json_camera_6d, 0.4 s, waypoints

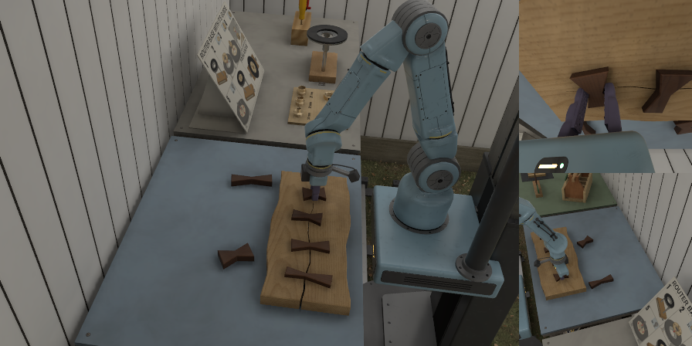R 148 58 1380, -3 76 65, 2 65 -76, 26. Camera 970, 3 -77 -64
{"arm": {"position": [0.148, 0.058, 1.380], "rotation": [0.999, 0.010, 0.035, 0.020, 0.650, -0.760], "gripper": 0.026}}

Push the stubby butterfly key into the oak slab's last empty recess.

{"arm": {"position": [0.149, 0.058, 1.380], "rotation": [0.999, 0.009, 0.034, 0.020, 0.646, -0.763], "gripper": 0.047}}
